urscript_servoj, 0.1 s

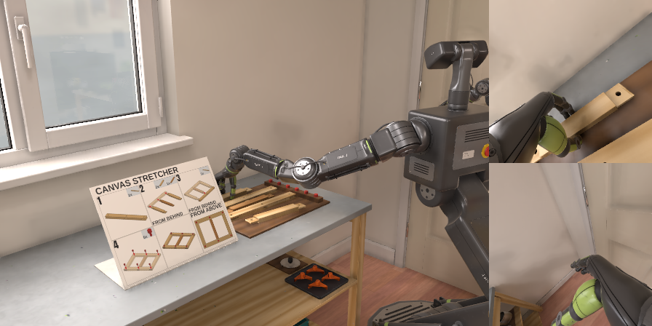R joints 10 61 32 124 78 -89 81, 419 -353 288, 35 71 -61, 80 -57 -21, 96, tips 15 -12 123, 21 106 124, 4 106 125, -13 107 122, -28 104 102. L joints 49 47 -14 44 45 -60 -8, 587 596 24, -1 1 -100, -96 -29 0, 39, tips 15 -20 124, 23 -74 125, 7 -73 126, -10 -41 56, -22 -42 51. Torso joints 294. Base. Camera -1043 1278 712, 86 -41 -30, -43 -90 -2
servoj([0.1806, 1.0635, 0.5615, 2.1661, 1.3588, -1.5481, 1.4128]) # right
rq_move(0) # right
set_thumb([0.015, -0.012, 0.123]) # right
set_index([0.021, 0.106, 0.124]) # right
set_middle([0.004, 0.106, 0.125]) # right
set_ring([-0.013, 0.107, 0.122]) # right
set_little([-0.028, 0.104, 0.102]) # right
servoj([0.8613, 0.8127, -0.2443, 0.7696, 0.7797, -1.0420, -0.1444]) # left
rq_move(152) # left
set_thumb([0.015, -0.020, 0.124]) # left
set_index([0.023, -0.074, 0.125]) # left
set_middle([0.007, -0.073, 0.126]) # left
set_ring([-0.010, -0.041, 0.056]) # left
set_little([-0.022, -0.042, 0.051]) # left
set_torso([0.294])
set_base([0.000, 0.000, 0.0000])

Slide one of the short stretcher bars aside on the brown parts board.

rq_move(134) # left
set_thumb([0.015, -0.016, 0.124]) # left
set_index([0.023, -0.077, 0.125]) # left
set_middle([0.007, -0.077, 0.126]) # left
set_ring([-0.010, -0.040, 0.061]) # left
set_little([-0.021, -0.040, 0.056]) # left
